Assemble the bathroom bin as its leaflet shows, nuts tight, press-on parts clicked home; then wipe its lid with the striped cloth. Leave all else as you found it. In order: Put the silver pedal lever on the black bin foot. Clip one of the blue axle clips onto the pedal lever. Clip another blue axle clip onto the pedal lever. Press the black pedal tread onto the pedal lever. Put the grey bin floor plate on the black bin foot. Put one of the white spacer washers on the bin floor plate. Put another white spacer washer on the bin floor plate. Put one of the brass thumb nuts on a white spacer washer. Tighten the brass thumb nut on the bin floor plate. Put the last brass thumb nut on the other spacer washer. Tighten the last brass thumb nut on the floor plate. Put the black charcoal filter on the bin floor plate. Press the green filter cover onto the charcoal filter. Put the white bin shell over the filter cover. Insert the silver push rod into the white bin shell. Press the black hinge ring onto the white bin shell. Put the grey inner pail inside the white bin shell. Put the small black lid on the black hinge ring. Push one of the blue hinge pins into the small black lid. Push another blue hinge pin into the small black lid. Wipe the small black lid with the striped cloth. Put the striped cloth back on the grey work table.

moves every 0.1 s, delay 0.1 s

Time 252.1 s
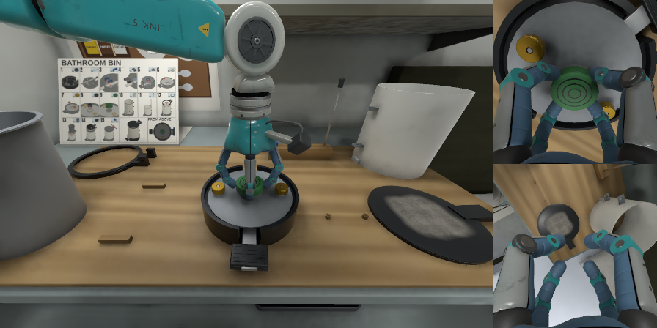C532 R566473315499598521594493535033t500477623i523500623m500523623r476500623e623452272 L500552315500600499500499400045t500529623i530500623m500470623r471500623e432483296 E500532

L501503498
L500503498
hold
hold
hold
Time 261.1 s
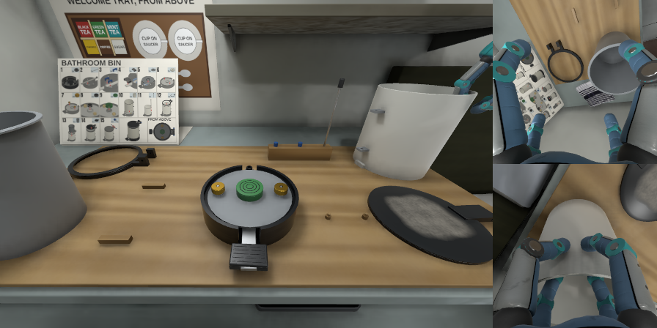C532 R614524342492599510401491510019t500485623i517500623m500518623r484500623e632474266 L431473314500598521542519411115t500564623i565500623m500435623r435500623e374442264 E500532

R501516498t500505500i495500500m500496500r505500500
R501515499t500505500i494500500m500496500r505500500
R500511500t500505500i494500500m500495500r500500499
R500506499t500505500i494500499m500495500r499500499 L500499499
R500502499t500505500i494500500m500495500
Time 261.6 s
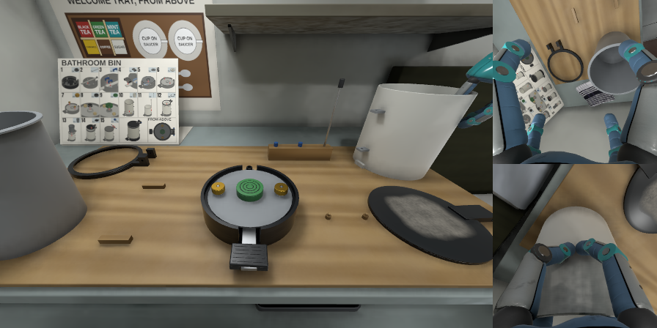C532 R614531342492599509401492507006t500492624i509500624m500512623r487500623e631477266 L431473314500598521542519411115t500564623i565500623m500435623r435500623e374442264 E500532

Rt500499500i494500500m500499500
Rt500505497i493500496m500493497r506500498
Rt500519487i474500480m500474482r525500484
R500499499t500529476i463500461m500462464r537500467
Rr534500469
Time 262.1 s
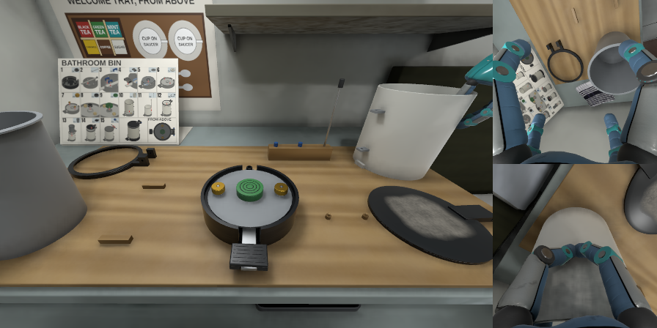C532 R614532342493599509401492507000t500495622i506500623m500508622r491500621e631477266 L431473314500598521542519411115t500564623i565500623m500435623r435500623e374442264 E500532

Rt500524480i466500467m500467470r531500474
Rt500523482i468500469m500469472r529500476
hold
Ri468500470
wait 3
R500497499
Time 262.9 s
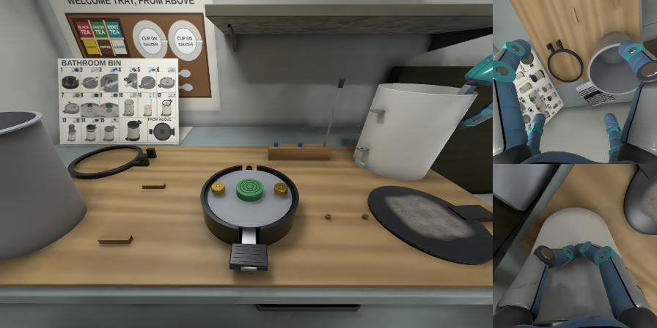C532 R614532342493599509401492507000t500495622i506500623m500508622r491500621e631477266 L431473314500598521542519411115t500564623i565500623m500435623r435500623e374442265 E500532

hold
R500497499
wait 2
R500493499
R499487499
R493479496500503500500
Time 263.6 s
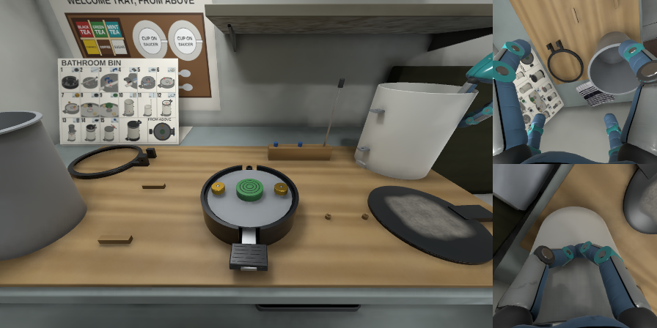C532 R614529342493599509401492507000t500495622i506500623m500508622r491500621e631476266 L431473314500598521542519411115t500564623i565500623m500435623r435500623e374442264 E500532

R486474491500506501500t501523482m501468472
R474474483500511501500t501525478i465500464m501465466r532500471e506486493
R464477477500515500500t501528475i462500459m501463461r535500466e506486492
R458480473500517500500t501530471i460500453m501461455r537500461
R455481473499519501500t501530471m501461455
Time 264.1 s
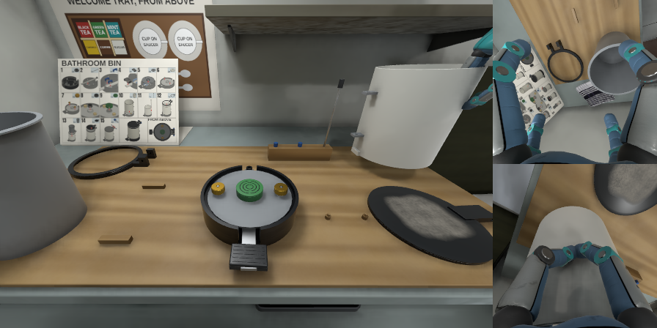C532 R599518333495599509405493529000t500496622i506500623m500508622r491500621e634470263 L431473314500598521542519411115t500564623i565500623m500435623r435500623e374442265 E500532

R455481473499519501500t501530471m501461455
R455481472499519500500t501530471m501461455
R454481472499519500500
R454481472499519501500
R454482474499520501500t501530471m501461455
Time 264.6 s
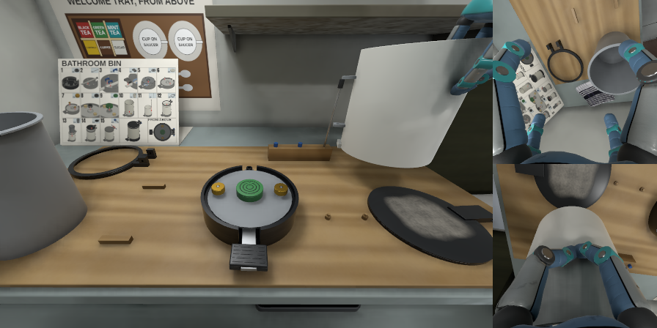C532 R574509318499600508421494561000t500496622i506500623m500508622r491500621e630467268 L431473314500598521542519411115t500564623i565500623m500435623r435500623e374442265 E500532

R453483477499520500500t501530471m501461455
R450484482500519500500t501530472m501461455e471490528
R448485486501519500500t501530472m501461455
R446486487500519500500t501530472m502461455
R447486488500519500500t501530472m502461455e456482527
